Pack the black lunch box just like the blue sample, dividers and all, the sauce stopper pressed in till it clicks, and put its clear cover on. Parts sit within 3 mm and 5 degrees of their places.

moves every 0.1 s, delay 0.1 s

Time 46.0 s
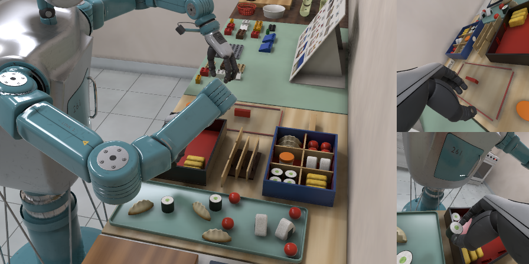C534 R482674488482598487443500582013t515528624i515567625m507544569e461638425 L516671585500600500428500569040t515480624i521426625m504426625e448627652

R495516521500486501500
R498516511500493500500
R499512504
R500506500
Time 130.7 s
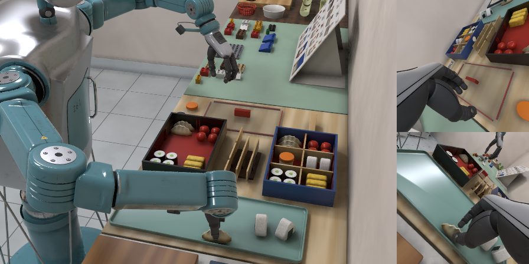C534 R508690437500600500517500599006t515531625i515561626m506544574e439625403 L516671585500600500428500569040t515480624i521426625m504426625e448627652

hold
Rt500506499i501493499
Rt501503499i501496499
Rt501505498i501494498m500500498
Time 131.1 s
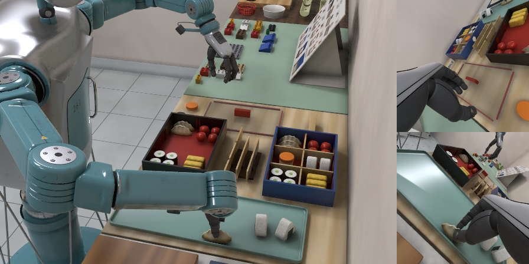C534 R508690437500600500517500599000t515536625i516556626m506544574e439625403 L516671585500600500428500569040t515480624i521426625m504426625e448627652

Ri501495498m500500497
Rm500500497
Rm500500497
hold
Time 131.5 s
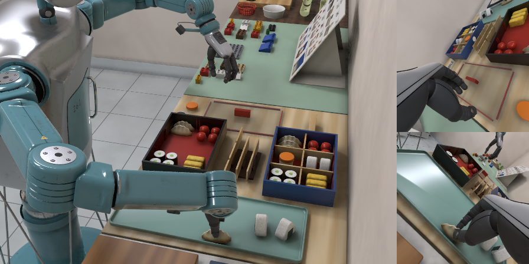C534 R508690437500600500517500599000t515536624i516556626m507544571e439625403 L516671585500600500428500569040t515480624i521426625m504426625e448627652

hold
R500493500
R501485501501500500500m500500498
R500473502
R498465506
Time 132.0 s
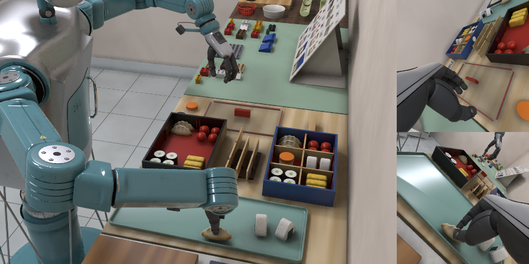C534 R508687438500600500517500599000t515536624i516556626m507544569e439624403 L516671585500600500428500569040t515480624i521426625m504426625e448627652

R495469518501501500500
R492478532e498490499
R489489544502501500500e499491500
R486496553503502500500e501495501
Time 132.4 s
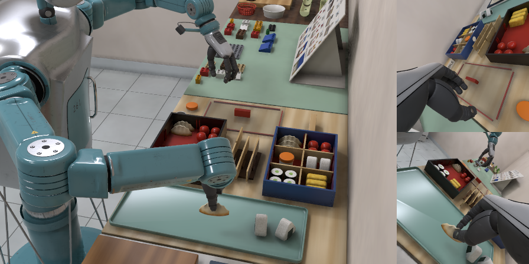C534 R506674445500600501518499598000t515536624i516556626m507544568e437620402 L516671585500600500428500569040t515480624i521426625m504426625e448627652

R485500557503502500500e505498503
R485500558503502499500e508496505
R485500558504502499500e512495508
R485500558504502499500e516495511
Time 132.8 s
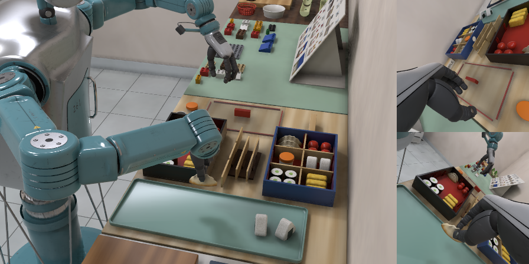C534 R500674469501600505521495598000t515536624i516556626m507544568e439617403 L516671585500600500428500569040t515480624i521426625m504426625e448627652

R485500558503502499500e520492515
R485500557503502500500e523489519
R485500557504502500500e526486525
R485500557504502499500
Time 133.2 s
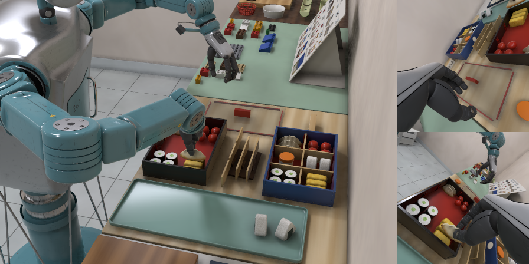C534 R494673494502600509523491597000t515536624i516556626m507544568e448614410 L516671585500600500428500569040t515480624i521426625m504426625e448627652

R485499557503502499500
R485500556503502499500
R487501551503502499500
R488503543503501500500
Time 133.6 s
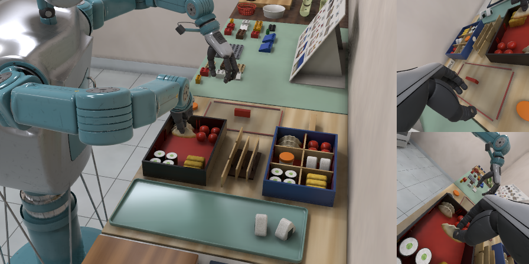C534 R488674519504599513526487596000t515536624i516556626m507544568e460606425 L516671585500600500428500569040t515480624i521426625m504426625e448627652

R492509531503501500500e515505524
R496516519
R498515508
R500511502
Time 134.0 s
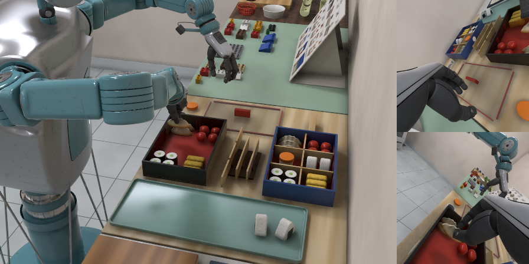C534 R484677533504599516527484595000t515536624i516556626m507544568e467607436 L516671585500600500428500569040t515480624i521426625m504426625e448627652

hold
R500502499
hold
hold
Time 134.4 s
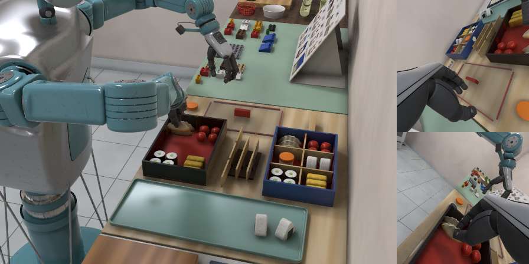C534 R484680534504599516527483595000t515536624i516556626m507544568e468610436 L516671585500600500428500569040t515480624i521426625m504426625e448627652

hold
R500506500
R500512500
R501516501
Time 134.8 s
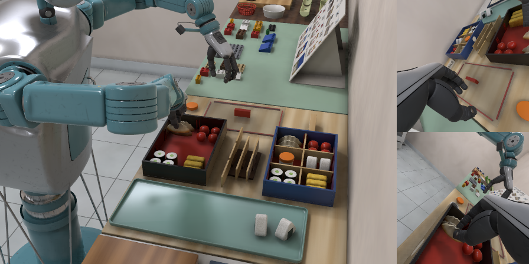C534 R484682534504599516527483595000t515536624i516556626m507544568e468611436 L516671585500600500428500569040t515480624i521426625m504426625e448627652

R501516501
R500512502
R500508502t500503499i500497499
Rt500501500i500499500
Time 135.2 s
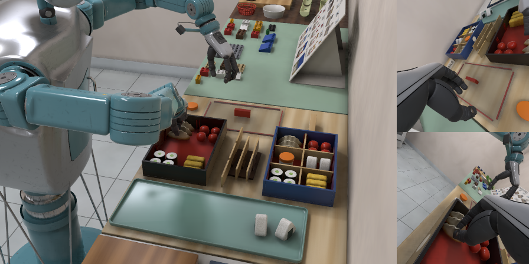C534 R484688534504599516527483595000t515536624i516556626m507544568e469617437 L516671585500600500428500569040t515480624i521426625m504426625e448627652

Rt500499500i500501500
Rt500499500i500501500
Rt500498500i500502500
Rt500498500
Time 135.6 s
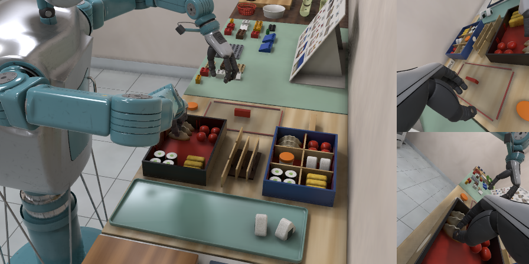C534 R484688534505599516527483595001t515535625i516557626m507544568e469618437 L516671585500600500428500569040t515480624i521426625m504426625e448627652

hold
Rt501500500i500501500
Rm500500502
R500497500t500501500
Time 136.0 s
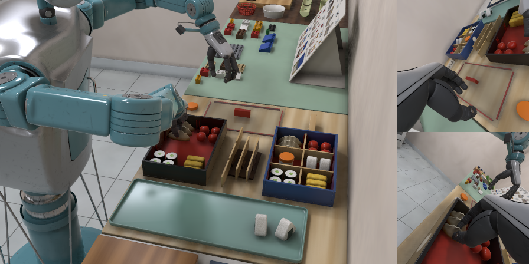C534 R484689534505599516527483595003t515534625i516559626m507544568e469618437 L516671585500600500428500569040t515480624i521426625m504426625e448627652

R500493500m500501503
R500488500m500500502
R500486500m500500502
R500489501m500500502
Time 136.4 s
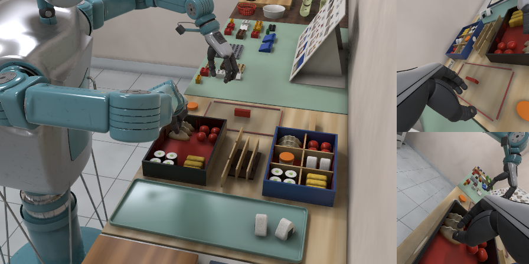C534 R484685534505599516527483595002t515534625i516559626m507544571e469616437 L516671585500600500428500569040t515480624i521426625m504426625e448627652

R500492501m500500502
R500496500m500500503
hold
hold
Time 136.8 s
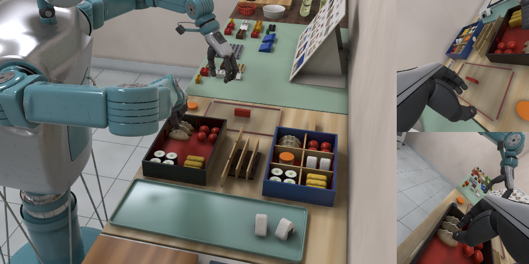C534 R484682535504599516527483595002t515534625i516559626m507544574e469613437 L516671585500600500428500569040t515480624i521426625m504426625e448627652

hold
R500494500
R501489498t500499500i499501500e497486499
R506491491500501500500t500493500i499507499e495485497
R512495482499502500500t500487500i499512500
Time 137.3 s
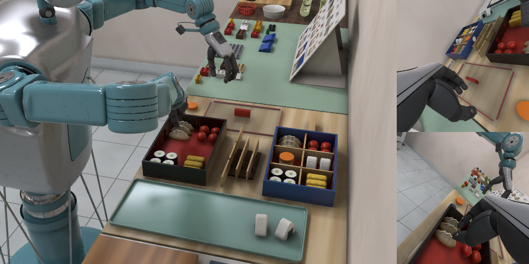C534 R484680534505599516527483595002t515534625i516559626m507544575e468610437 L516671585500600500428500569040t515480624i521426625m504426625e448627652

R521499470498504499500t500483500i500517500
R527500460497506499500t500482500i500518500
R531501454496507499500t500487500i500513500
R533500452496508499500
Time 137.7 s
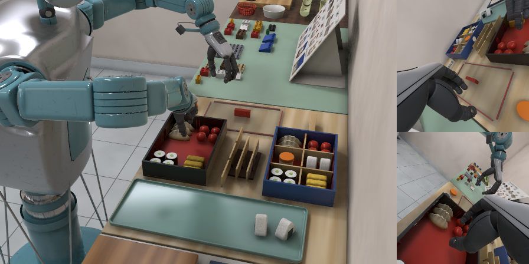C534 R492679522506599513532485594027t515518625i515576626m507544575e463605430 L516671585500600500428500569040t515480624i521426625m504426625e448627652

R533501451496508499500i500503500
R533501451496507499500
R534501451496507499500e487511481
R534501451496507499500e489509485
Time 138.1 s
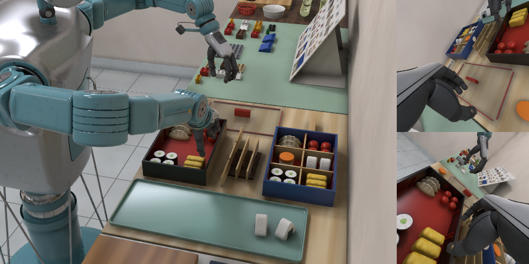C534 R506679501509599507543490590038t515511625i515583626m507544575e456608419 L516671585500600500428500569040t515480624i521426625m504426625e448627652

R533501451496507498500e491509488
R533501451496507498500e493508491
R533500451496507499500
R533501451496508499500
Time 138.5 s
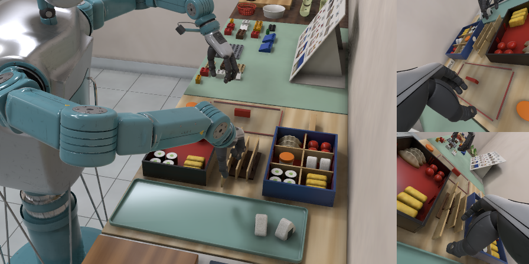C534 R521679479511599501552493585039t515510625i515583626m507544575e452612414 L516671585500600500428500569040t515480624i521426625m504426625e448627653

R534502452496508498500
R533501452496507498500
R530501456496507499500
R527500461496506499500e509504508
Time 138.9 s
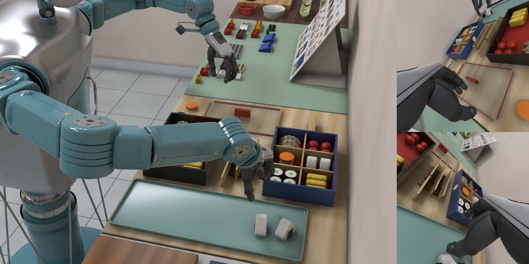C534 R535680458512599495561497580039t515510625i515583626m507544575e452617413 L516671585500600500428500569040t515480624i521426625m504426625e448627652

R522500469497505499500e508503508
R517500475498504499500e507504507
R511501484498503499500
R507500490
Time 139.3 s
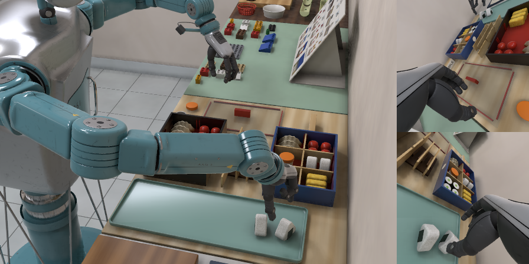C534 R544680444512599490566499575039t515510625i515583626m507544575e456619416 L516671585500600500428500569040t515480624i521426625m504426625e448627652

hold
R501500498
R501500500
hold
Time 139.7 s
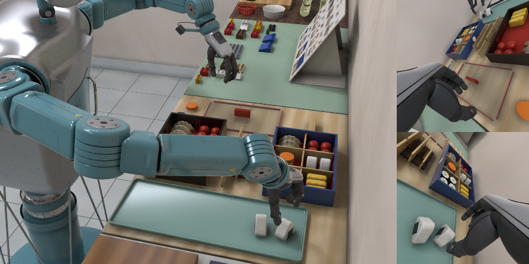C534 R546680441513598489567500574039t515510625i515583626m507544575e457620417 L516671585500600500428500569040t515480624i521426625m504426625e448627652

hold
hold
R500504500
R500510500
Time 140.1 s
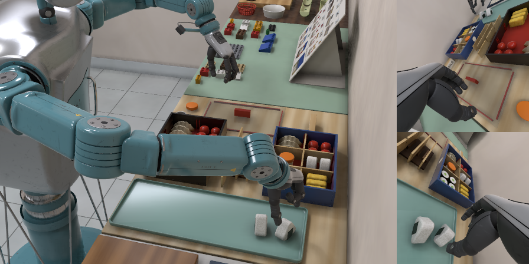C534 R547680441513598488567500574039t515510625i515583626m507544575e457620417 L516671585500600500428500569040t515480624i521426625m504426625e448627652

R500518499500501500500
R500524499
R500523500
R500519500
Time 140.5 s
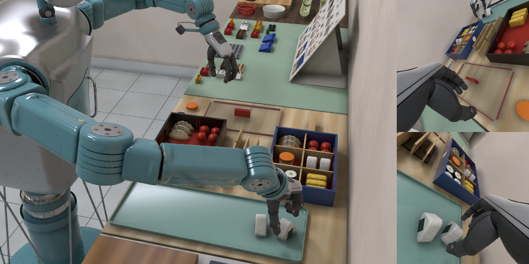C534 R546688441513599488568500573039t515510625i515583626m507544575e457623418 L516671585500600500428500569040t515480624i521426625m504426625e448627652

R500513500
R500508500
R500504500
hold
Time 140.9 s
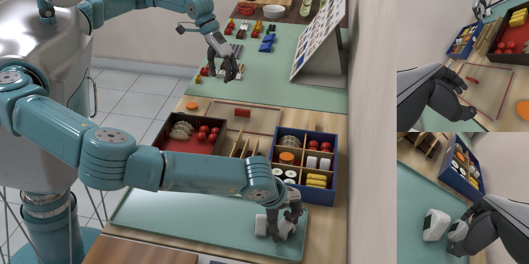C534 R547693441513598488568500573038t515510625i515583626m507544574e458627418 L516671585500600500428500569040t515480624i521426625m504426625e448627652

Rm499499500
Rt500505500i500496500
hold
Ri500496500
Rt500499500i500495500
Ri500495500
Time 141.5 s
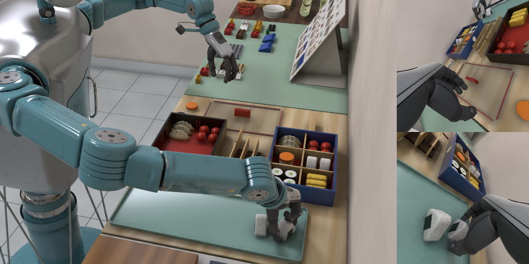C534 R547693441513598488568500573033t515513625i515580626m506543574e458627418 L516671585500600500428500569040t515480624i521426625m504426625e448627652

Ri500494500
Ri500498500
Rt500504499i500495499m501500499
Rm501500498
Rt500505499i500495499m500500497
Rt500505500m500500497
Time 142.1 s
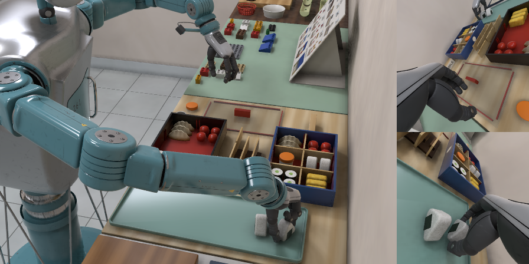C534 R546693441513598488568500573031t515513624i515575625m506543572e458627418 L516671585500600500428500569040t515480624i521426625m504426625e448627652

hold
Rm500501498
R500496500
R500489500
R499478502e500484498
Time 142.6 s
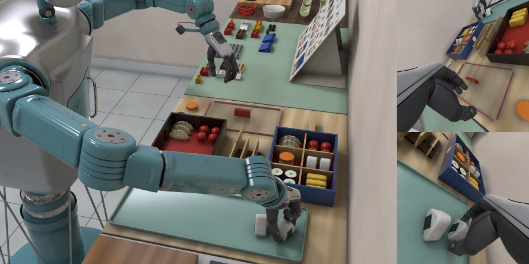C534 R546692441513598488568500573031t515513624i515575625m506544569e458627418 L516671585500600500428500569040t515480624i521426625m504426625e448627652

R497466505500499501500
R492465513499498501500
R483475526499496500500
R475486538500493500500
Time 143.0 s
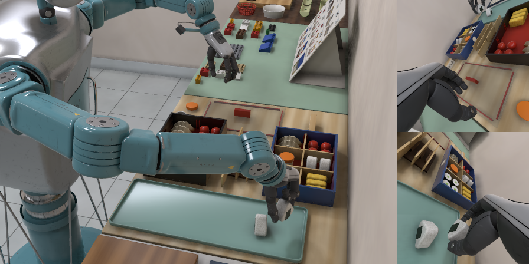C534 R544680445513598488567501575031t515513624i515575625m506544569e456619417 L516671585500600500428500569040t515480624i521426625m504426625e448627652

R470494547500491501500e493483496
R467499552499491501500
R466500553499491501500
R466500553499490501500
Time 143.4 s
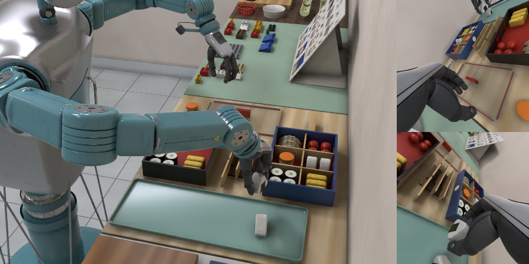C534 R531677465514598488557502582031t515514624i515575625m506544569e453611415 L516671585500600500428500569040t515480624i521426625m504426625e448627652

R466500553499490501500e507486512
R466500554500491501500e509483516
R466500553500491501500e512483521
R466500553499490501500
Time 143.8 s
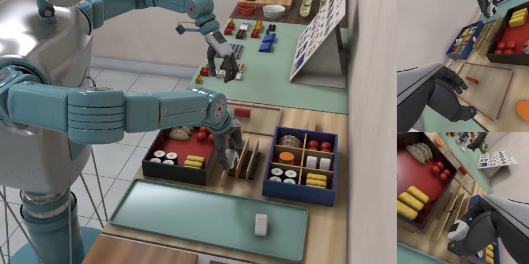C534 R516677488514598489545504589031t515514624i515575625m506544569e456605420 L516671585500600500428500569040t515480624i521426625m504426625e448626652

R466500553499490501500
R468500550499491501500
R471500545500492501500e513490529
R477505535500494501500
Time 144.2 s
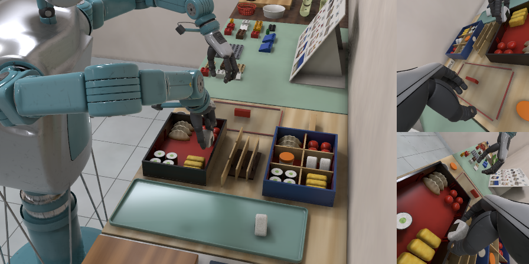C534 R503677510515598489532506595031t515514624i515575625m506544569e462599431 L516671585500600500428500569040t515480624i521426625m504426625e448627652

R484513524500496500500
R491518514500497500500
R497515506
R499508501
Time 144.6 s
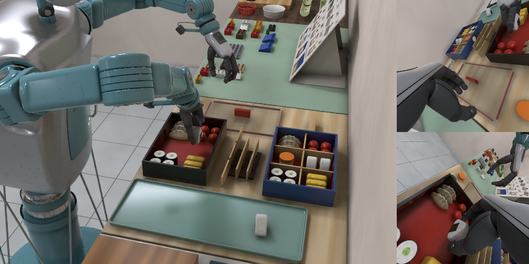C534 R497683520515598489526507596031t515514624i515575625m506544569e466599440 L516671585500600500428500569040t515480624i521426625m504426625e448626652

R500503499
hold
hold
R500500500
hold
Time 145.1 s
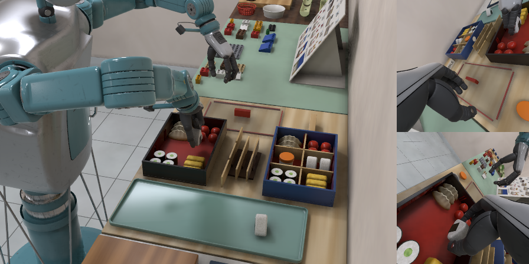C534 R497684520515598490526506596031t515514624i515575625m506544569e467601440 L516671585500600500428500569040t515480624i521426625m504426625e448626652

hold
R500506500
R500512500
R500515499
R500515499
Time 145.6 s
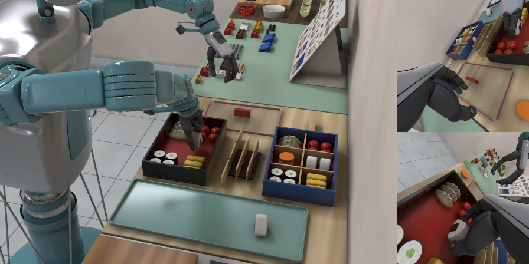C534 R497688520515598490526506596031t515514624i515575625m506544569e468603440 L516671585500600500428500569040t515480624i521426625m504426625e448626652

R500512498
R499508498t499503500i501497500e501502500
Rt500501500i500499500
R500501499t500499500i500501500
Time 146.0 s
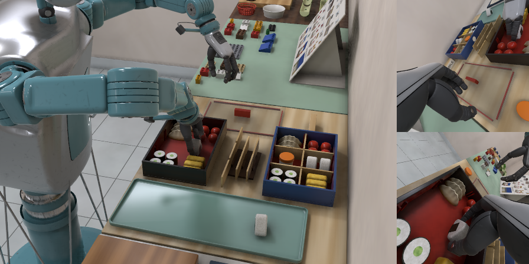C534 R496692519515598490526506596031t515513624i515575625m506544569e469606440 L516671585500600500428500569040t515480624i521426625m504426625e448627652

Ri500501500
Rt500498500i500502500
Rt500498500i500502500
hold
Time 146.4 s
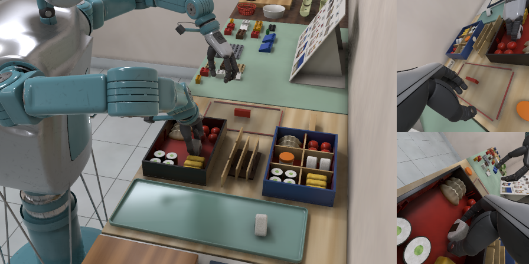C534 R496692519515598490526506596034t515512625i515577626m506544569e469606440 L516671585500600500428500569040t515480624i521426625m504426625e448627652

Ri500503500m500500501
R500499500t500502500m500500503
R500496501m500500504
R500492501m500500504
R500489500
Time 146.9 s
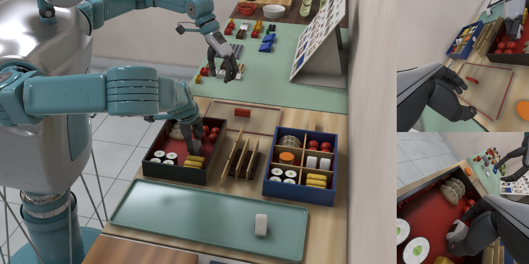C534 R496691519515598490526506596035t515512625i515580625m506544572e469605440 L516671585500600500428500569040t515480624i521426625m504426625e448627652

R500487499
R499489500
R500492500
R500496500
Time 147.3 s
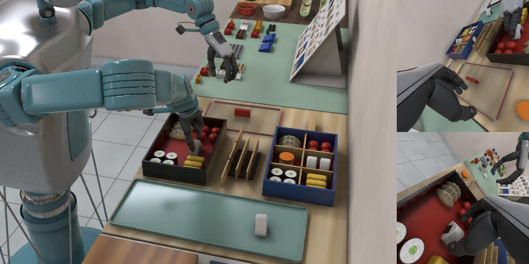C534 R496686519515598490526506596034t515513625i515580625m506544574e467602440 L516671585500600500428500569040t515480624i521426625m504426625e448627652

hold
R500500500
hold
R500499500
R500494500
R501488498t500498500i500503500
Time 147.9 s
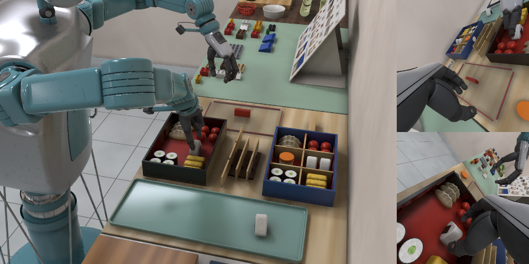C534 R496685519515598490526506596034t515513625i515580625m506544574e467601440 L516671585500600500428500569040t515480624i521426625m504426625e448627652

R504483492t500497500
R508483484501499500500i500503500
R515490471501498500500
R521497459501498500500
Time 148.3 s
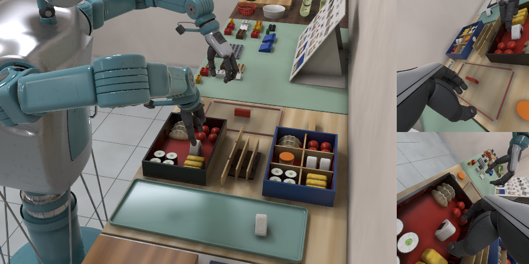C534 R498679515515598490526506597038t515511625i515583625m506544574e464598436 L516671585500600500428500569040t515480624i521426625m504426625e448627652

R524501451501497501500
R525502448501497500500e483524466
R526502448501497500500e484523472
R526501449501497499500e486521478
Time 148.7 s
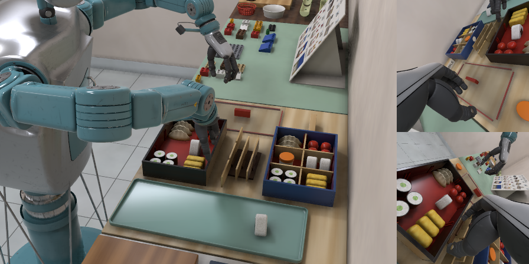C534 R508679496515599493522504597039t515510625i515583625m506544574e457607421 L516671585500600500428500569040t515480624i521426625m504426625e448627652

R526501448501496499500e488519483
R526501448500496499500e492516489
R526502448500497500500e496515494
R526502450501497500500e501514499
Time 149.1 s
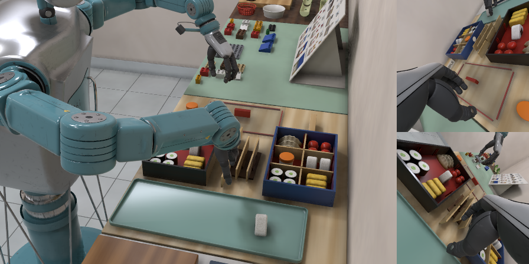C534 R519679473516599495517502598039t515510625i515583625m506544574e452615413 L516671585500600500428500569040t515480624i521426625m504426625e448627652

R524501454501497499500e504511502
R521501459500497499500
R517501467
R513501474500499500500
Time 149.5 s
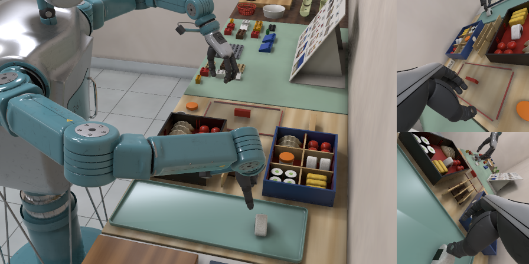C534 R529680453516599498513500599039t515510625i515583625m506544574e453621413 L516671585500600500428500569040t515480624i521426625m504426625e448627652

R509501483
R506500490
R503500496
R501500498
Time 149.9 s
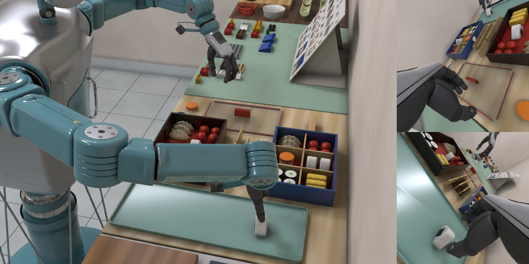C534 R533680445516599498512500599039t515510625i515583625m506544574e456623416 L516671585500600500428500569040t515480624i521426625m504426625e448627652

hold
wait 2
R500504500
R500510500500500499500
R499518499
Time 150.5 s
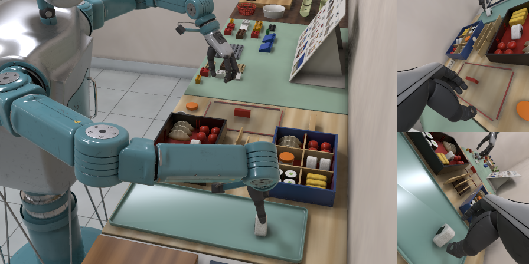C534 R533681445516599498512500599039t515510625i515583625m506544574e456623416 L516671585500600500428500569040t515480624i521426625m504426625e448627652

R499523499
R500523500
R500519501e502506503
R500513500
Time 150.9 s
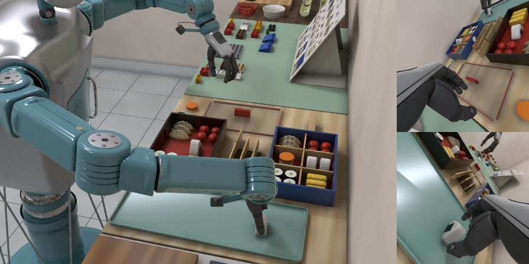C534 R533689444517598498512500599039t515510625i515583625m506544574e456628417 L516671585500600500428500569040t515480624i521426625m504426625e448627652

R500508500
hold
R500502500m500500501
hold
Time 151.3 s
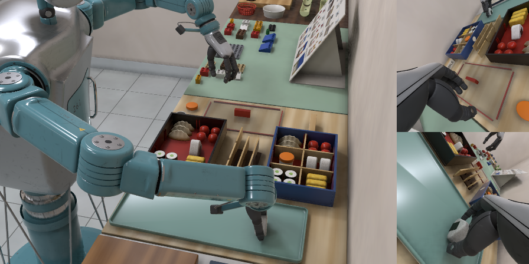C534 R533693444517598498512500599039t515510625i515583625m506544573e457629417 L516671585500600500428500569040t515480624i521426625m504426625e448627652

Rt500505500i500495500
hold
Ri500495500
Rt500504500i500495500
Ri500495500
